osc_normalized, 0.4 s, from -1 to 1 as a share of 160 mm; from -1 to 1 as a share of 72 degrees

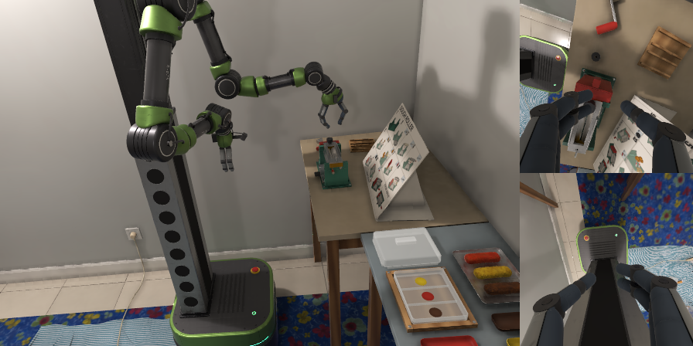R 145 -16 962, -1 -4 -100, 0 -100 4, 28, tips 0 -23 146, 12 22 147, -12 22 147. L 578 216 989, 1 -1 -100, 98 21 1, 39, tips 0 29 145, 12 -27 147, -12 -28 147. Base. Camera 361 -1308 1659, -7 86 -50, 99 1 -12

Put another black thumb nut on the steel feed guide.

[0.001, 0.003, 0.000, 0.000, 0.000, 0.000, 0.54, 0.000, 0.000, 0.000, 0.000, 0.000, 0.000, 0.000, 0.000, 0.000, -0.164, 0.217, -0.435, 0.001, 0.004, 0.144, 0.38, 0.000, 0.000, 0.000, 0.000, 0.000, 0.000, 0.000, 0.000, 0.000, 0.000, 0.006, -0.002]
